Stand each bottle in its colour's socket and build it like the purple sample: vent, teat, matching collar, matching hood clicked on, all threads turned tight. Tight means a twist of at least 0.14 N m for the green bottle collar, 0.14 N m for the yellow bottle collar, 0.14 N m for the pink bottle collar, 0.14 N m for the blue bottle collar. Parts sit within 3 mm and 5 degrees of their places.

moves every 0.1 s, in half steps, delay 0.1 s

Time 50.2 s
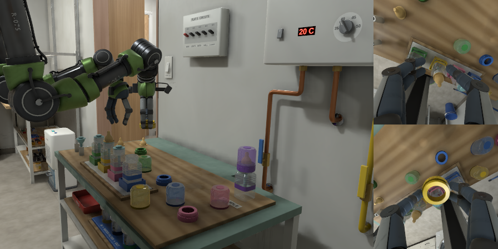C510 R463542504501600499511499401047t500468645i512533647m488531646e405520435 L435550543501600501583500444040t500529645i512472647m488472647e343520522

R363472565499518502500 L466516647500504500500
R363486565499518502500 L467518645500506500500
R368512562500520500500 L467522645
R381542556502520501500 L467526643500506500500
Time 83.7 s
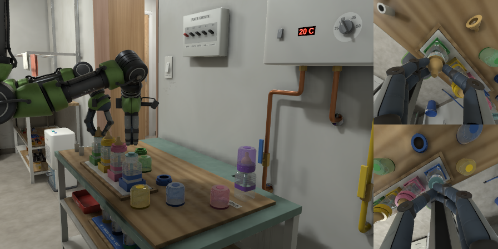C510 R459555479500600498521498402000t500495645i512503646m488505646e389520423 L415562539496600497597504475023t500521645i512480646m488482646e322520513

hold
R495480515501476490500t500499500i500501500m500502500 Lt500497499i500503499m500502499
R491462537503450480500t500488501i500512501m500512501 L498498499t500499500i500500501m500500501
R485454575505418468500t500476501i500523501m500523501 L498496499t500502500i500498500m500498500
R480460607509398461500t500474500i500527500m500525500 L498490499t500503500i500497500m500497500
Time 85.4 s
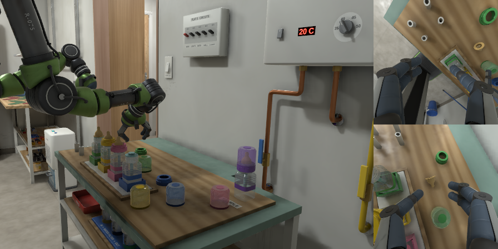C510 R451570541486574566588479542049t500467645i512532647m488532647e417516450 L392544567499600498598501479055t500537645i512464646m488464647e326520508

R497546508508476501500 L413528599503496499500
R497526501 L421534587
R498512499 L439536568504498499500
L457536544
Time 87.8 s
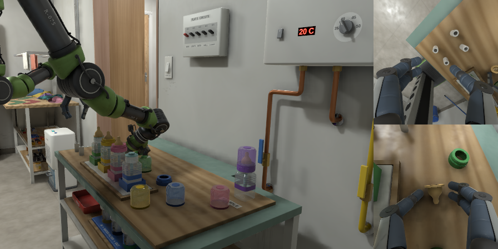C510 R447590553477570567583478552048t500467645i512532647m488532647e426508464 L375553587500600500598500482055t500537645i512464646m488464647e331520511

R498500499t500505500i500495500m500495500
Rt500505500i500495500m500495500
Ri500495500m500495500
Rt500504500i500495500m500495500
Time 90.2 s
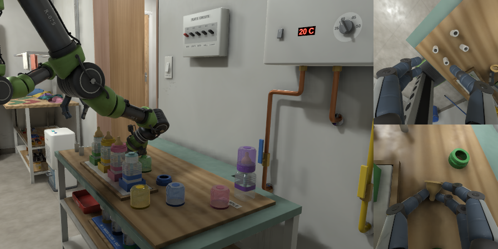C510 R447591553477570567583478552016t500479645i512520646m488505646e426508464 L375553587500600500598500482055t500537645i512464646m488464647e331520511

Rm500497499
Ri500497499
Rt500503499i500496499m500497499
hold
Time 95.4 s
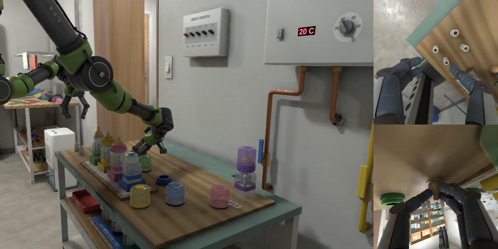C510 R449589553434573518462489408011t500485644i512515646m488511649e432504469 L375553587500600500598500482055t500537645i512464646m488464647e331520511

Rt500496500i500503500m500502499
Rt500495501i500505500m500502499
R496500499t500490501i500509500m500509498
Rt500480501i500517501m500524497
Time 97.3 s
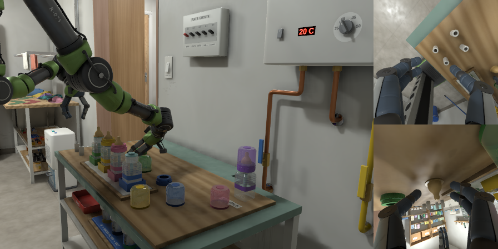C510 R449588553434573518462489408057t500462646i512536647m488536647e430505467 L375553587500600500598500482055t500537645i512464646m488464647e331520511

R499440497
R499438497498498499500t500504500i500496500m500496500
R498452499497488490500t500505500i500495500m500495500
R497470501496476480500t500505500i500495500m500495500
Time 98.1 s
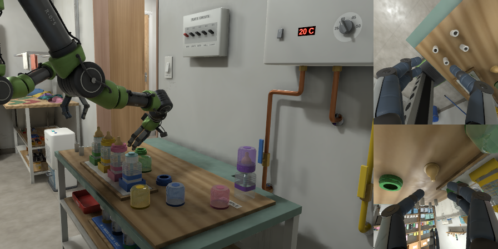C510 R449577553448585503482492402044t500469646i512530647m488530647e425507467 L375553587500600500598500482055t500537645i512464646m488464647e331520511

R494498498506440445500t500505499i500496499m500496499
R492500497510442446500t500499500i500499500m500499500
R494500498513446450500t500499500
R495502496516450455500
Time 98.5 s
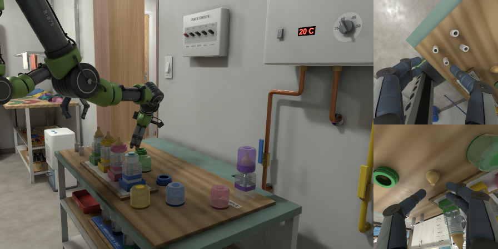C510 R449577553477597493513497401038t500472645i512527646m488527646e419510465 L375553587500600500598500482055t500537645i512464646m488464647e331520511

R494500498515460463500
R497500497514470473500
R497500497508482484500
R499500497505490491500
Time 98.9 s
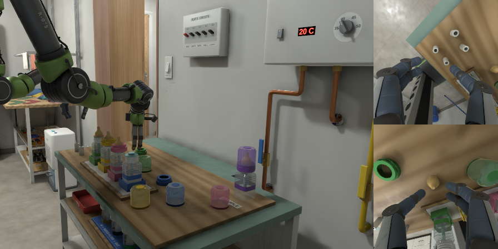C510 R449578553498600499534499406040t500471645i512527646m488527646e415512461 L375553587500600500598500482055t500537645i512464646m488464647e331520511

hold
hold
hold
hold
R493508502 L499498497
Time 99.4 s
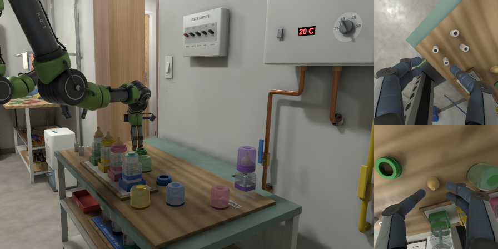C510 R449578553500600500537500407040t500471645i512527646m488527646e415513461 L375553587500600500598500482055t500537645i512464646m488464647e331520511

R485520506
R485538506500498500500
R490550503
R496556501
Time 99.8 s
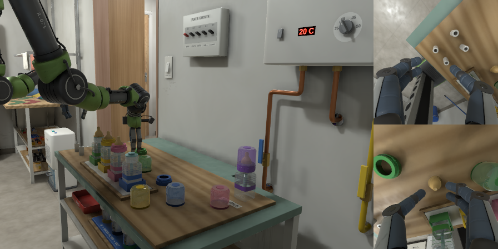C510 R447583554500600500537500407040t500471645i512527646m488527646e415512462 L375553587500600500598500482055t500537645i512464646m488464647e331520511

R498550499
R499538497
R499526497t500504500i500497500m500497500
R499516497t500505500i500496500m500496500
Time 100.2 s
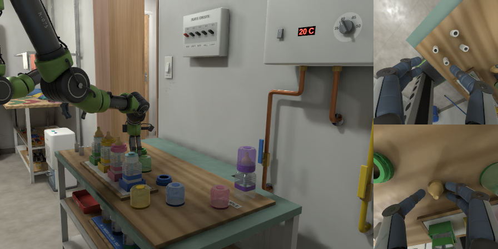C510 R447590554500600500538500407039t500471645i512527646m488527646e416511464 L375553587500600500598500482055t500537645i512464646m488464647e331520511

hold
Rt500505500i500496500m500496500
Rt500504500i500496500m500496500
Rt500504500i500496500m500496500
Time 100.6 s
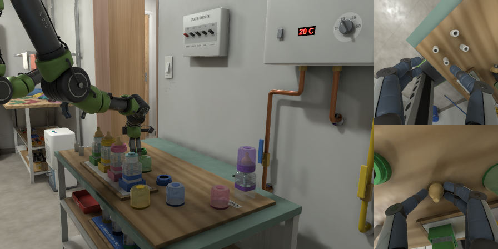C510 R447591554500600500538500407028t500477645i512522646m488522646e416511464 L375553587500600500598500482055t500537645i512464646m488464647e331520511

Rt500504500i500496500m500496500
Rt500504500i500496500m500496500
Rt500499500i500496500m500501500
R499486497t500502499i500499500m500499500 L511492498500504500500t500504500i500496500m500496500
R499462496t500506498i500498499m500496499 L531482496500510500500
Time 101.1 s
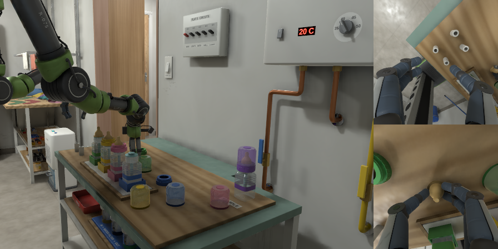C510 R447591554500600500538500407024t500479646i512519647m488521647e416511464 L375553587500600500598500482055t500537645i512464646m488464647e331520511

R501432490500502500500m500496499 L563478494500518500500
R504404476500504500500t500505499m500497499 L596484493500522500500
R507390454500506500500i500497499m500496499 L619496492501524498500
R510392429500506500500t500505499i500496499 L632508491501524498500
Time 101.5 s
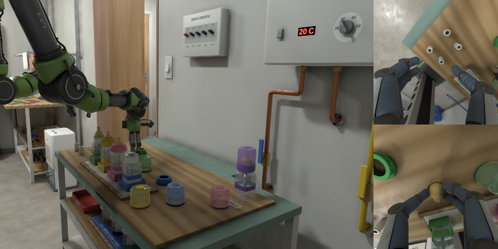C510 R447580553500600500537500407023t500481645i512520646m488520646e414514459 L385551587499600500596501473062t500540645i512461646m488461647e333520518

R512402409500506500500t500506498i500495498m500495498 L637518490501524498500
R516414393500506500500m500494498 L637524490501524498500
R517426383498506499500 L634532491501524498500
R519438377497508501500t500507498i500494499 L632538491501524498500
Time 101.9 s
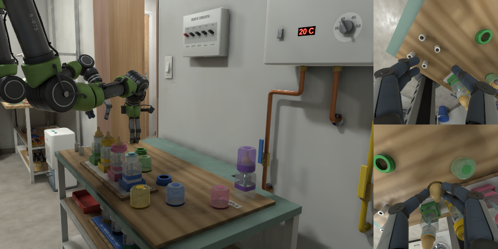C510 R449565539500600501533500406022t500481645i512519646m488520646e409518447 L407554586499600500592501460063t500540645i512461646m488461647e341519528

R520448374497508501500 L632544493501522498500
R520456369497508501500 L630550492501522498500
R520462367498506499500 L625558492501522498500
R518468367498506499500 L619566492501522498500
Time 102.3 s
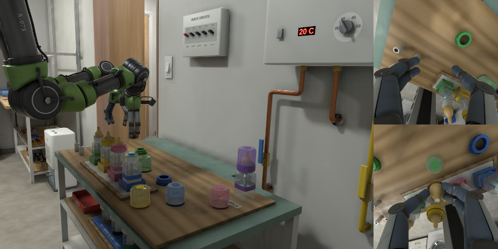C510 R453557519500600500529500404022t500481645i512519646m488520646e404520435 L428562585499600500586501449063t500540645i512461646m488461647e353516536

R519474365498508499500 L606574492501522498500
R519480365498508499500 L589580493501520498500
R520488369498508499500 L565578495501516498500
R519494377498508499500 L541568497501512498500
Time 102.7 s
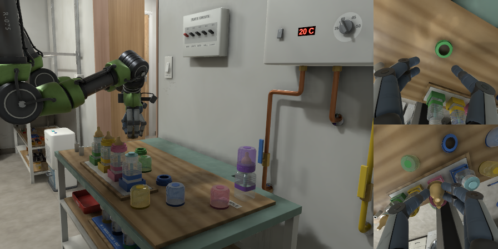C510 R456552497500600500525500403022t500481645i512519647m488520646e395520427 L445574584499600500579501439063t500540645i512461646m488461647e365511542

R514504397 L522550499
R510510421498506499500 L508532501501504498500
R506514447
R502512469 L498508499
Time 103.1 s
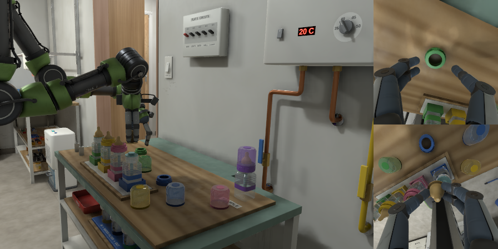C510 R459553482501600500522499402022t500481645i512519647m488520646e389520424 L450582584500600500576500436063t500540645i512461646m488461647e368509544

R501510485
hold
hold
hold
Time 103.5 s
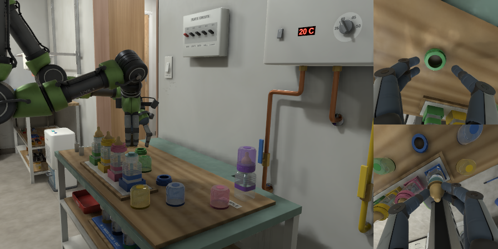C510 R459555479501600499521499402022t500481645i512519647m488520646e388520423 L450583584500600500576500435063t500540645i512461646m488461647e368509544

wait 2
R497508501499502504500 L498516499
R497516503498502506500 L499534502
R499524504500502506500 L499546502
R499526502 L499544502
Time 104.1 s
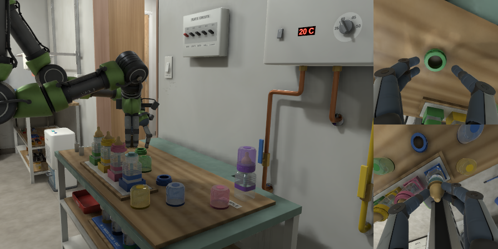C510 R459556479499600498520498402022t500481645i512519647m488520646e389520424 L449586584500600500576500435063t500540645i512461646m488461647e369509545

R498524499 L498532499
R499520497 L498520499t500496500i500504500m500504500
R497514497 L498510499t500495500i500505500m500505500
R499510497 L498506499m500505500
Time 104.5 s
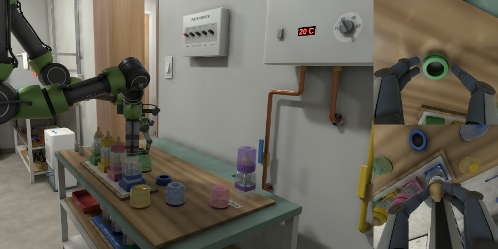C510 R459560480497600499520499402022t500481645i512519647m488520646e389520424 L450591584500600500576500435060t500539645i512462646m488462647e371508546

Lt500495500i500505500m500505500
Lt500495500i500505500m500505500
Lt500495500m500505500
Rt500505498i500495498m500495499 Lt500501500i500505500m500501500
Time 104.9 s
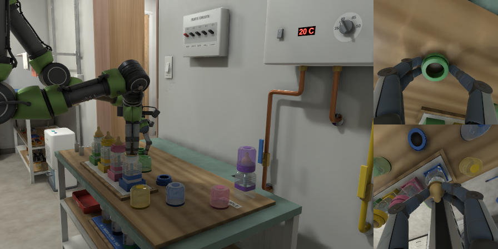C510 R459561479497600499520499402022t500481645i512519646m488520646e389520423 L449592584500600500576500435049t500534645i512467646m488467647e371507546

Rt500504499i500496498m500496499 Lt500497500i500501500m500502500
Lt500494499i500504500m500505499
Lt500491498i500504499m500506498
Li500505499
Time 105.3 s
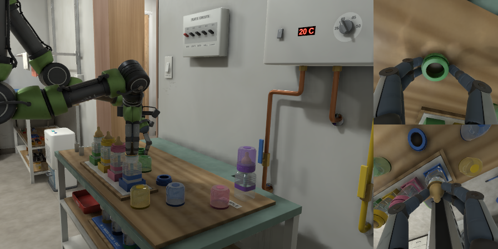C510 R459561479497600499520499402022t500480645i512519646m488520646e389520423 L449592584500600500576500435048t500533645i512468647m488468647e371508546

R497500501 Lt500492499i500506499m500507499
hold
hold
hold
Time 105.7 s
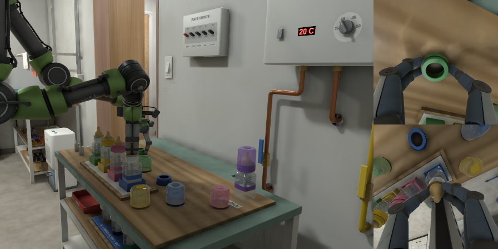C510 R459561480497600499520499402022t500480645i512519646m488520646e389520423 L449592584500600500576500435048t500533645i512468646m488468647e371508546

Rt500504499i500497499m500497499
R498498499t500501500i500499500m500499500
R498496499t500499500i500501500m500501500
R498490499t500498500i500502500m500502500
R498470499t500497500i500503500m500504500
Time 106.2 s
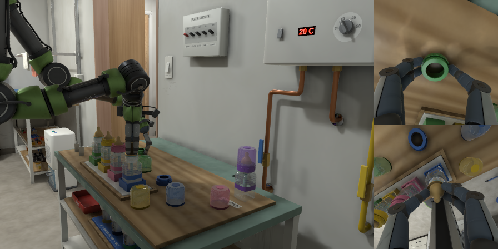C510 R459561480497600499520499402024t500479646i512520646m488521647e389520423 L449592584500600500576500435048t500533645i512468646m488468647e371508546

R502448501t500500499i500500499m500500499
R513432506500496500500t500495500i500505500m500505500
R528432518500492500500t500487500i500513500m500512500
R552468533501488498500t500482500i500518501m500517500
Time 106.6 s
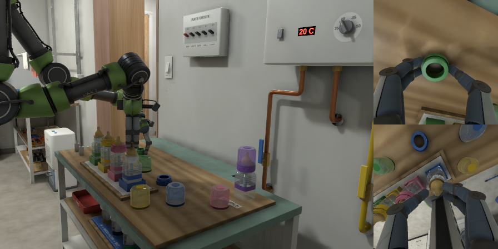C510 R460553480498600499521499402030t500476645i512523646m488524646e393520426 L449592584500600500576500435048t500533645i512468646m488468647e371508546

R571512546501486498500
R581552553501486498500m500508500
R579574553501486498500
R572590548503486499500
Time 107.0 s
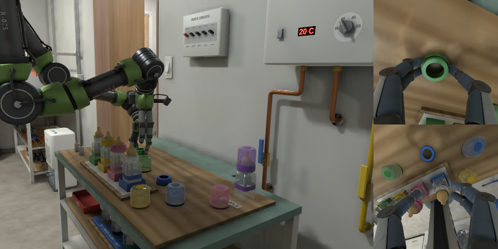C510 R471555488498600499528499404061t500460645i512538646m488539646e405520432 L450592584500600500576500435048t500533645i512468646m488468647e371508546

R562600541503488497500
R548602532503490497500
R535598523501492496500
R521582514
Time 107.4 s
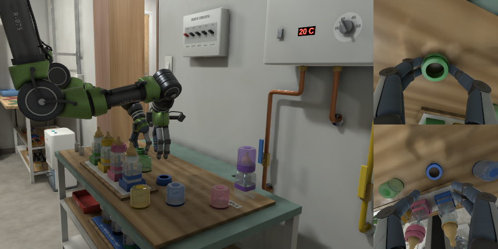C510 R481571494499600499535500406062t500460645i512539646m488539646e413519437 L450592584500600500576500435048t500533645i512468646m488468647e371508546

R511564506501496498500
R504542501
R502524501
hold
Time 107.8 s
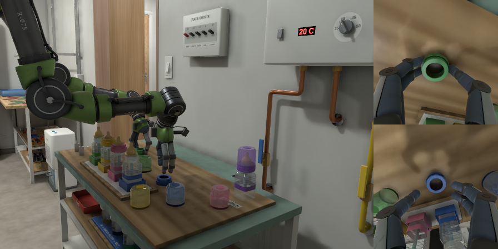C510 R483581496499600499537500407062t500460645i512539646m488539646e415518438 L450592584500600500576500435048t500533645i512468646m488468647e371508546

hold
hold
hold
R499518497
R499536497
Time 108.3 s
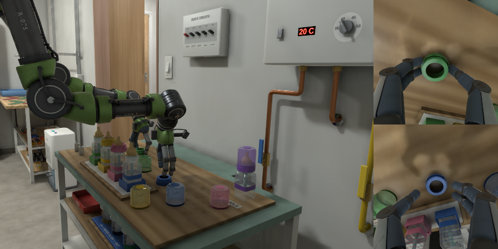C510 R484582496500600500537500407062t500460645i512539646m488539646e415518438 L449592584500600500576500435048t500533645i512468646m488468647e371508546

R499548497
R500544500
R498534499
R498522499t500504500i500496500m500496500
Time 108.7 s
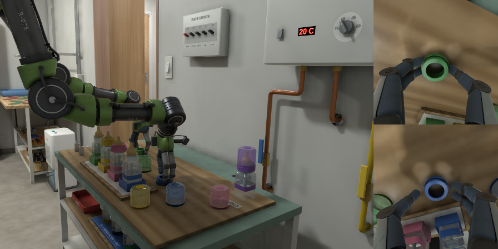C510 R484589496500600500537500407062t500460645i512539646m488539646e416518438 L450592584500600500576500435048t500533645i512468646m488468647e371508546

Rt500505500i500495500m500495500
R499506497i500495500
Rt500505500i500495500m500495500
Rt500505500i500495500m500495500
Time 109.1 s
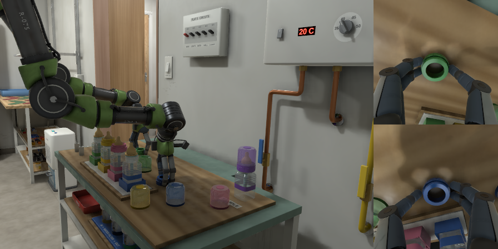C510 R484592496500600500537500407054t500464645i512535647m488535646e416518438 L450592584500600500576500435048t500533645i512468646m488468647e371508546

Rt500505500i500495500m500495500
Rt500500501i500499500m500500501
Rt500503500i500498500m500498500
Rt500507499i500495499m500495499
R498484499t500508498m500494499 L498484499
R498458499501502498500t500509498i500493499m500493499 L499458497
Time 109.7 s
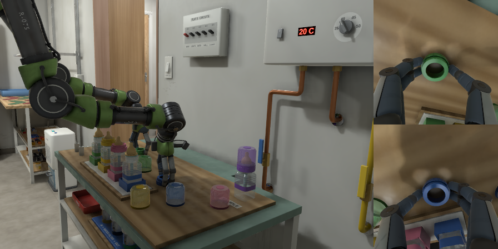C510 R484591495500600500537500407048t500467645i512532647m488532647e416518438 L450592584500600500576500435048t500533645i512468646m488468647e370508546

R494424498501508498500 L494424494500502500500
R486394493500516500500 L486392485500504500500
R477374486500528500500 L476374471500508500500
R465366477500536500500 L466370457500508500500
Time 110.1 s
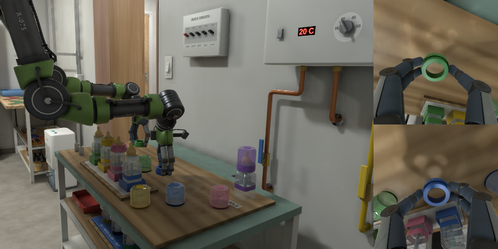C510 R482577495500600500530500405048t500468645i512532647m488532647e412519436 L448577583500600500575500434048t500533645i512468646m488468647e366511542

R454366469500544500500 L456374443499510502500
R443372463500550500500 L447380433499510502500
R433378456499556502500 L439388424499512502500
R424388450499564502500 L434396416499512502500
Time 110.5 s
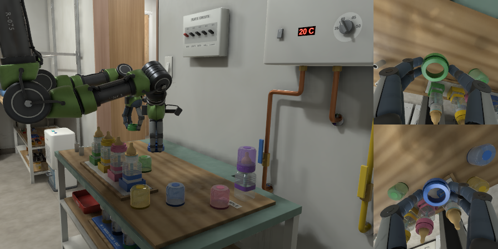C510 R475556490501600500504500400048t500468645i512532647m488532647e402520430 L441558573500600501571500430048t500533645i512468646m488468647e358515536

R417410446497572501500 L429406410499512502500
R413446445497578501500 L425414404499512502500
R425494453500570500500 L421428399499514502500
R452544468500552500500 L416444393499514502500
